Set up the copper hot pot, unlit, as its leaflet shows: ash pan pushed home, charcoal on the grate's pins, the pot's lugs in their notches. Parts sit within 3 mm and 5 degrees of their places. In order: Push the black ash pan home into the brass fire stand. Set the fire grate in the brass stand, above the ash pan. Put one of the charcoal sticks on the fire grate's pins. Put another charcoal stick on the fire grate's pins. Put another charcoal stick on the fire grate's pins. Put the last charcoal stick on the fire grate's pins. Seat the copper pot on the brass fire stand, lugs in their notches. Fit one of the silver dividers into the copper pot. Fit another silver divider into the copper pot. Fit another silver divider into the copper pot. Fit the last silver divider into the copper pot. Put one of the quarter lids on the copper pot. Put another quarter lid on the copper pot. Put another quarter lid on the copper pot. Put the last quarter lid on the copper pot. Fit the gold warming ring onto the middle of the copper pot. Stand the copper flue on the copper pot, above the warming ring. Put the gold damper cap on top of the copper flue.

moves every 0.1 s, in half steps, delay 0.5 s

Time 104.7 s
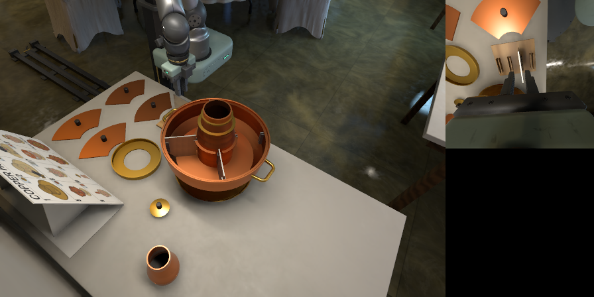C553 R472657429501600500560500580022e450535491

hold
R500482492500500500508
R499458483
R497430476e510490536
R497406468e510490543
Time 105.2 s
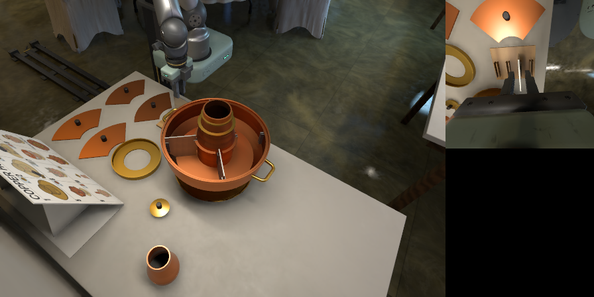C553 R471661431500600500555500584022e448536489

R497394461e507492538
R498388460
R498386460
R498388460
R498388458
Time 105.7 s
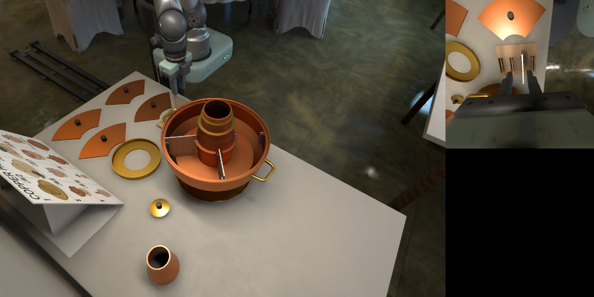C553 R471651428500600500555500584030e450535494

R496392457e511498484
R497410461e515498479
R497432468
R499456477
R500478485
